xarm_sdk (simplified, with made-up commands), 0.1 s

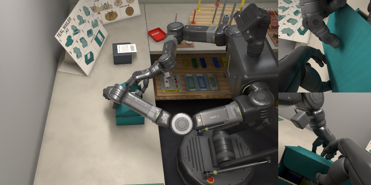R 569 11 884, 34 34 -88, 92 7 38, 43, tips 14 17 124, 24 75 126, 6 75 125, -10 41 66, -21 39 59. L 679 27 821, 15 -1 -99, -21 98 -4, 42, tips 14 -18 124, 24 -75 125, 6 -75 125, -10 -40 66, -21 -39 60. Base. Camera 572 926 1922, -2 -66 -75, -100 0 2
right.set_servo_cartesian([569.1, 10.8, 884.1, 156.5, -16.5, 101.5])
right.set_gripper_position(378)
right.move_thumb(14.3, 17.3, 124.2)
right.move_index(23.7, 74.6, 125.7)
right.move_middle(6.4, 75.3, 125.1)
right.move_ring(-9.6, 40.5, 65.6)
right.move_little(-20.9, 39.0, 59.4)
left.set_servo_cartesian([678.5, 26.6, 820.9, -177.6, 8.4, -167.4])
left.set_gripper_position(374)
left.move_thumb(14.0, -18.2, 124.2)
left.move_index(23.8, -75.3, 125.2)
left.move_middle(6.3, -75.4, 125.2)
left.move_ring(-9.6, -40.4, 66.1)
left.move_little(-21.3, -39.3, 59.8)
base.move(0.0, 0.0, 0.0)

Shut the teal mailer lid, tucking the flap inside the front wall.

right.set_servo_cartesian([570.4, 11.0, 883.8, 156.3, -16.5, 101.5])
right.set_gripper_position(241)
right.move_thumb(16.1, 26.1, 123.3)
right.move_index(23.6, 74.7, 125.7)
right.move_middle(6.8, 75.3, 125.6)
right.move_little(-20.6, 39.0, 59.5)
left.set_servo_cartesian([677.3, 26.2, 820.6, -177.6, 8.3, -167.4])
left.set_gripper_position(378)
left.move_thumb(17.8, -18.1, 124.3)
left.move_index(24.6, -75.7, 125.0)
left.move_middle(6.3, -75.5, 125.2)
left.move_ring(-9.6, -40.5, 65.9)
left.move_little(-21.4, -39.6, 59.1)
